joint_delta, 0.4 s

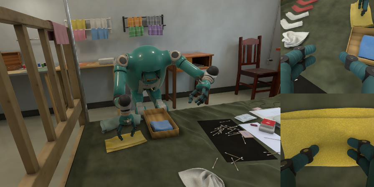R joints 70 23 11 84 14 -115 86, 598 -286 40, 0 0 -100, 15 -99 0, 52, tips 0 -24 146, 12 44 147, -12 45 147. L joints 78 48 -12 92 79 -73 42, 674 112 236, 34 -71 -62, -94 -24 -25, 42, tips 0 30 145, 12 -29 147, -12 -29 147. Torso joints 171. Base. Camera 1448 -365 597, -93 19 -32, 22 97 -6

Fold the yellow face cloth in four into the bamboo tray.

R500497503499495501511501t500505500i500505500m500506500 L500500500500500500500501t500500500i500500500m500499500
